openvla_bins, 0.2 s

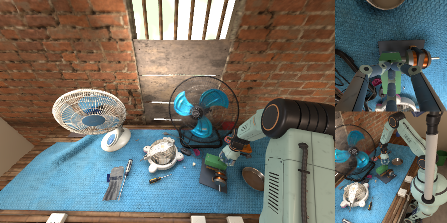R 386 330 742, -1 80 60, -79 36 -49, 2, tips 0 -10 145, 7 4 145, -8 6 145. Base. Camera 1569, 0 -80 -60

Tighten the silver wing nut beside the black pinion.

128 128 129 128 194 178 0 128 131 127 124 126 126 131 126 126 128 128 128
